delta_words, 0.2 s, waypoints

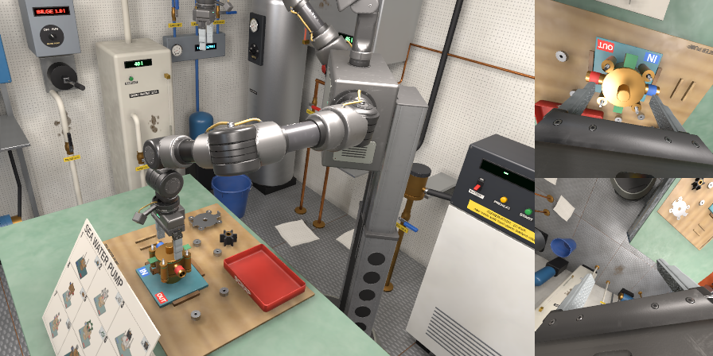R -197 366 1561, 0 100 0, -9 0 -100, 110. L -221 767 909, 1 100 0, -60 0 80, 96. Base. Camera 909, 3 51 86, 100 -7 0

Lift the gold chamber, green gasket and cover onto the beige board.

R near 1 L right 1 down 23 tipaway 0 B500500500
